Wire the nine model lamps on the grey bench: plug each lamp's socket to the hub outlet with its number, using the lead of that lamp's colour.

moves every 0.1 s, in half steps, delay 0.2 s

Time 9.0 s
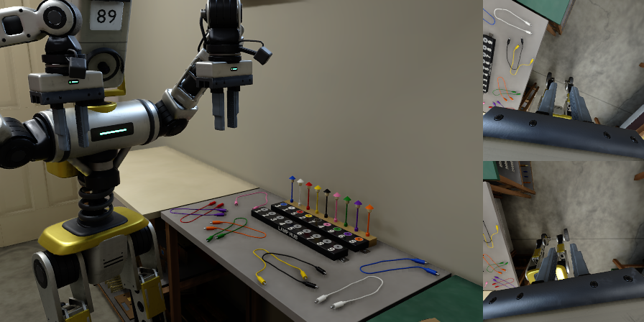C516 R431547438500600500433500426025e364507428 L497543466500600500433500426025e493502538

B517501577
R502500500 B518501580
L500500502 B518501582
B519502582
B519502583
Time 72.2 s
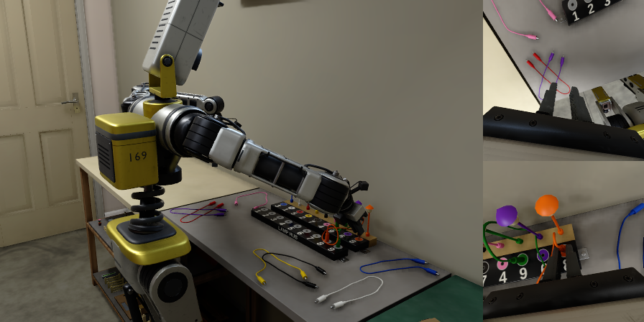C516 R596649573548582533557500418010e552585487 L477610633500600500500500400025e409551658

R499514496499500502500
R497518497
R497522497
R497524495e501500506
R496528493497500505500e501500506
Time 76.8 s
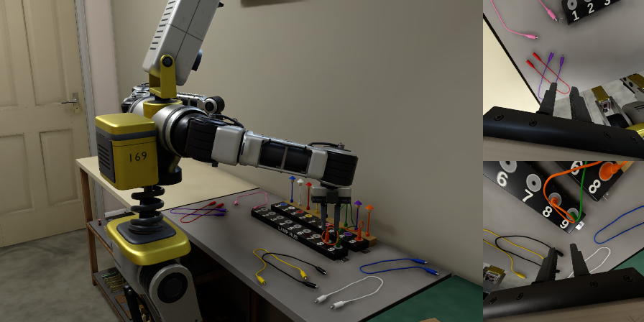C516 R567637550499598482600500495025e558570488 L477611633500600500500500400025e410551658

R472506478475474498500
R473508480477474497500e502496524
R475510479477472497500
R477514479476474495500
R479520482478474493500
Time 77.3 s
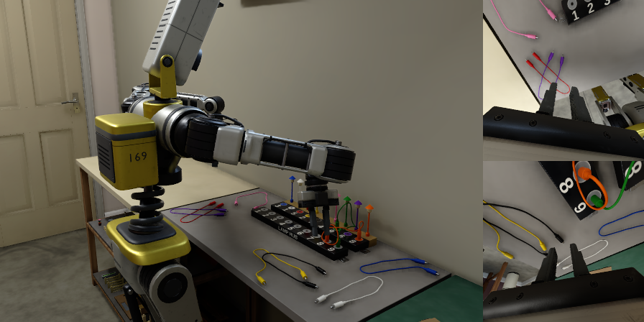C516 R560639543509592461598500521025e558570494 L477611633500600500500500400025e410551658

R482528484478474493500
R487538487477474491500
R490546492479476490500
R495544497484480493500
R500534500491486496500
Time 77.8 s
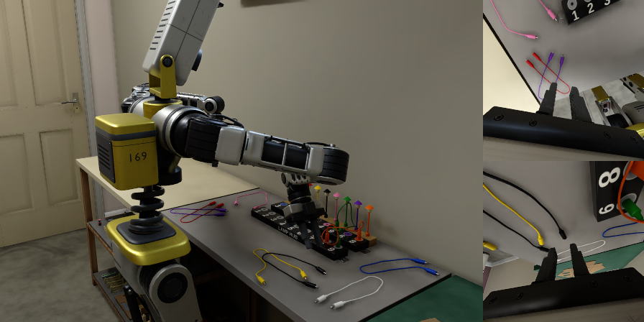C516 R555647538527580447589499545025e556573502 L477611633500600500500500400025e410551658

R500520500495494497500
hold
hold
hold
R510508483
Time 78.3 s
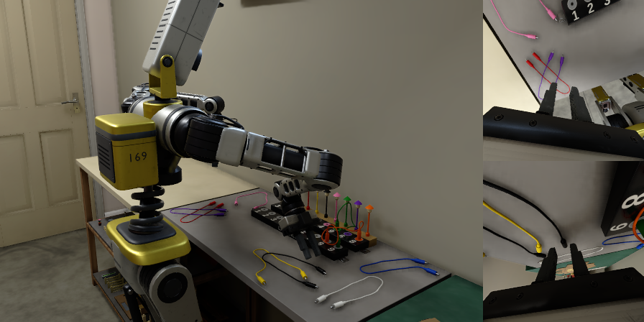C516 R555653538535575444585500552025e554578508 L477611633500600500500500400025e410551658

R521516466
R520520464
R514520474
R507522486
R503522495
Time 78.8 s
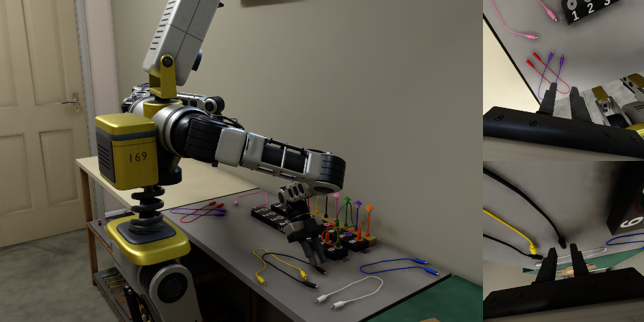C516 R559656532534575444585500552025e555578503 L477611632500600500500500400025e410551658

R502514500
R500504500
R500502500502498501497
R500502500500500502475
R500502502500500500500
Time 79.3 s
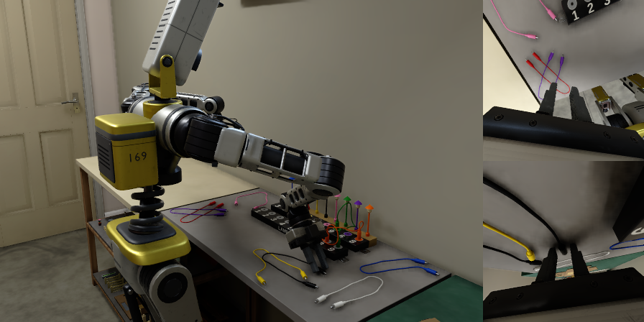C516 R560660531534575444585500552025e554580502 L477611633500600500500500400025e410551658

hold
R500502500
hold
hold
R501486504505502503500
R500468508507506504500e510472489
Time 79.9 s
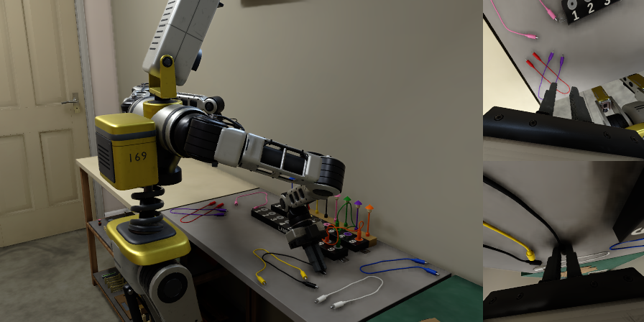C516 R560660531534575444585500553011e554580502 L477611633500600500500500400025e410551658

R501452512510510506500
R500444516514512507500
R497442521519516510500
R493446522523518511500
R490458521527520510500
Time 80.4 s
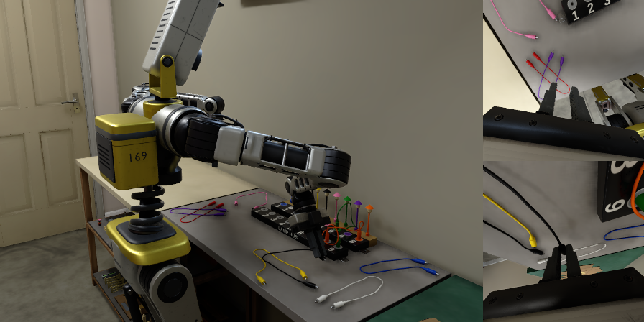C516 R559650534527581449588500547011e557574498 L477611633500600499500499400025e410551658

R486470520527522510500
R484482520529522510500
R484492520529522508500
R484498518528522506500
R486500518530522505500
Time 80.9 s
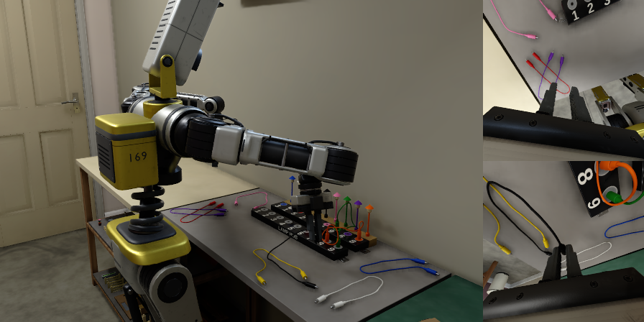C516 R556640540509595470596500527011e558569488 L477611633500600499500499400025e410551658

R489500521530520505500
R491500523530520503500
R494500526531522501500
R499498529531522501500
R502496534531522499500
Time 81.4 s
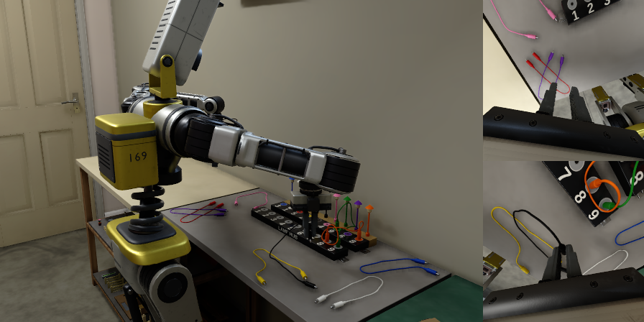C516 R552639546500600496600500507011e556570478 L477611633500600499500499400025e410551658

R505494538530522497500
R510494541530520497500
R514492542530520495500
R517490545529522493500e497504495
R520490549529522493500
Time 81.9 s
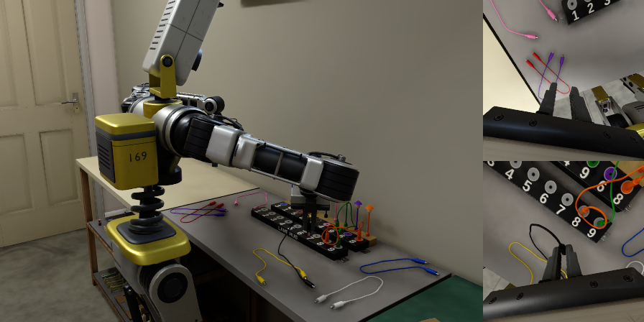C516 R553638555502597522599500488011e554572471 L477611633500600499500499400025e410551658

R522492550529520491500
R524496548529522491500
R523500544528522489500
R520508543528522487500
R517520539527520485500
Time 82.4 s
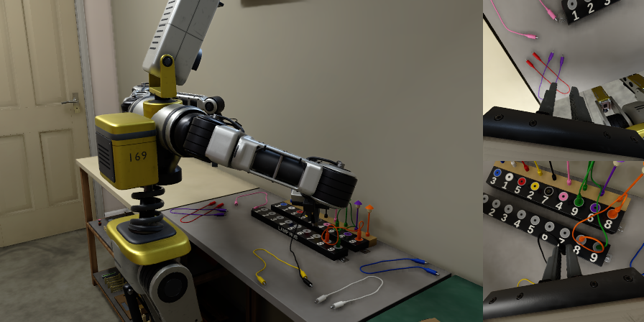C516 R559636569517586548594501465011e553576471 L477611633500600500500500400025e410551658

R516530531525520486500
R513536520522518489500
R509538510516514490500
R503534505510510491500
R501526504509506494500
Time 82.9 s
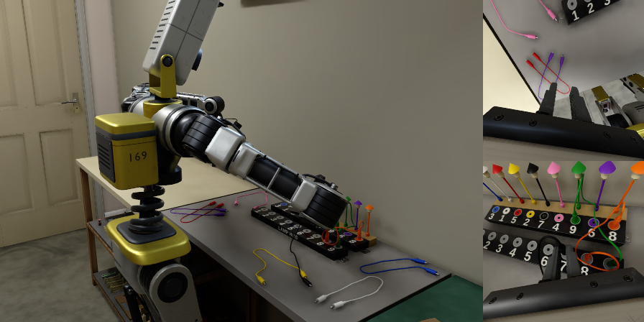C516 R563642577534571561587501450011e549588473 L477611633500600499500499400025e410551658

R500514502
hold
R502500500
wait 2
R500506500
R500510500
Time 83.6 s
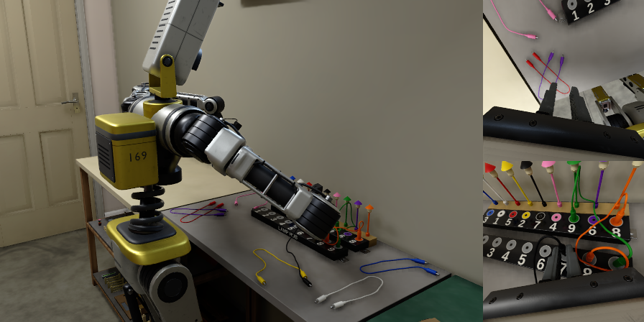C516 R563648578540565564584501446011e545594473 L477611633500600500500500400025e410551658

R500512498
R500512498
R498512499
R498516499498502500500e503500505
R499520496497502503500e503500505
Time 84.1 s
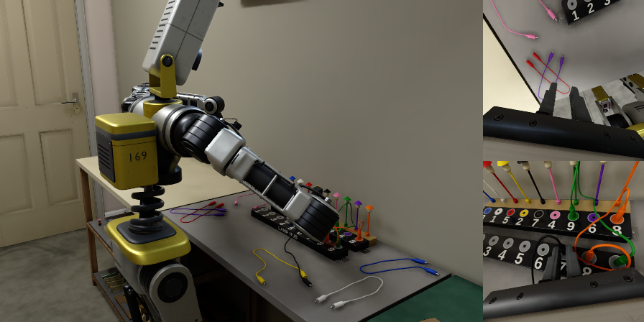C516 R563650578541565564584500446011e544595474 L477611633500600500500500400025e410551658

R499520494
R498524492497500503500
R498526490495500503500
R498532490
R497540488491502506500
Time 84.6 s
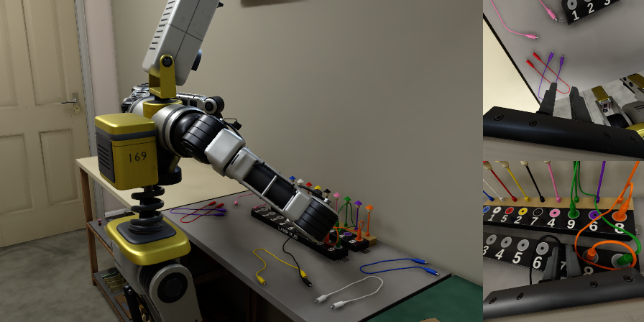C516 R563652578541565564584501446011e544596474 L477611633500600500500500400025e410551658

R497546486
R497552486
R497554486489502507500
hold
hold
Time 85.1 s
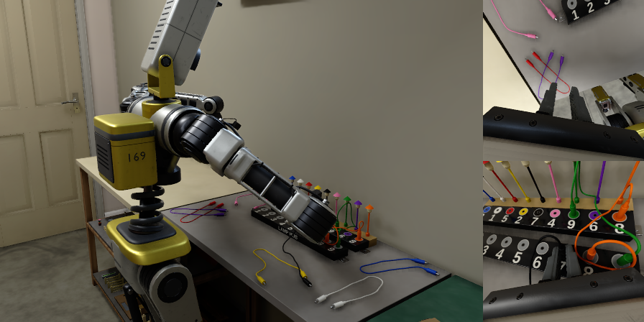C516 R563652578541564565584501446011e544596474 L477610632500600500500500400025e410551658

R498538490489502507500
R499522494493502506500
R501510496
R502500500497502503500
R502496500498500500500
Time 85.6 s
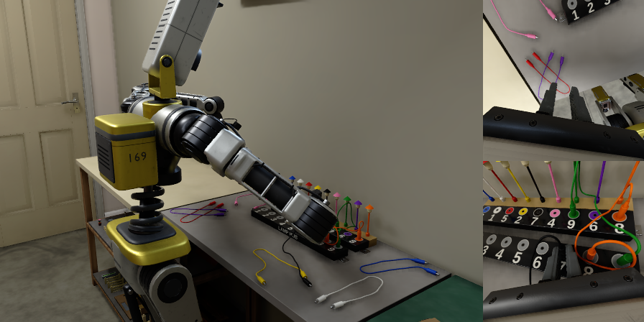C516 R563652578541564565584501446011e544596474 L477611633500600499500499400025e410552658

R502496500500500500514
hold
hold
hold
hold
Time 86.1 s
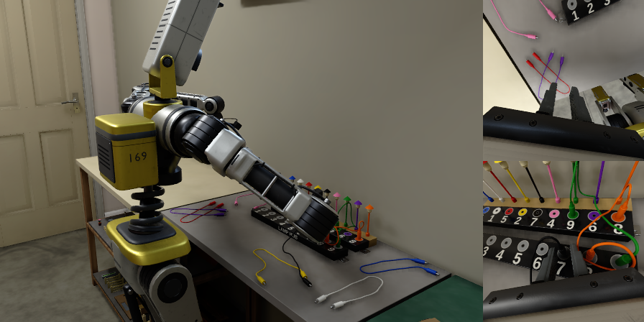C516 R563652578541565564584501446025e544596474 L477610633500600500500500400025e410551658

hold
R494486493496498501500
R488468484491494504500
R484454475484490510500
R480448468478486513500e529434483
R479454462475484516500e527430485
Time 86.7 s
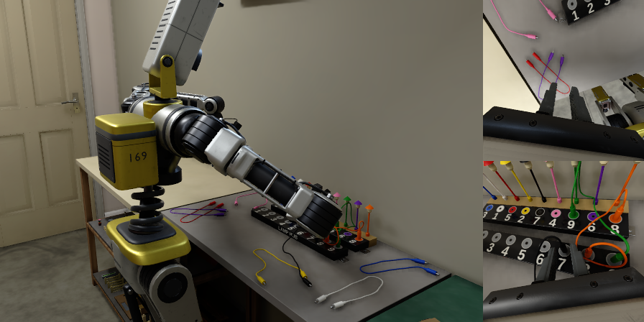C516 R562647576537569562586500448025e546593473 L477610633500600499500499400025e410551658

R478466460471482517500e520442489
R481478461471482515500
R483486463470482513500
R485492462468482514500
R485498462468482512500
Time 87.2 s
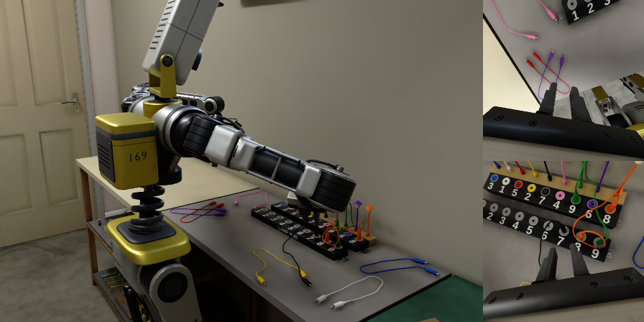C516 R556637565519587546593500462025e552577469 L477611633500600500500500400025e410551658

R485502464470482511500
R487502464469482509500
R487502464467482508500
R487504464467482508500
R487504464466482506500
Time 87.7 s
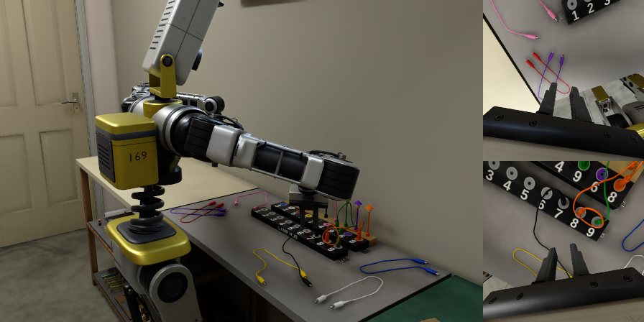C516 R553636555504598520598500479025e554572472 L477611633500600500500500400025e410551658

R489504463468482503500
R487504464468482503500
R489502463468482503500
R490502465467482501500
R487504464467482500500
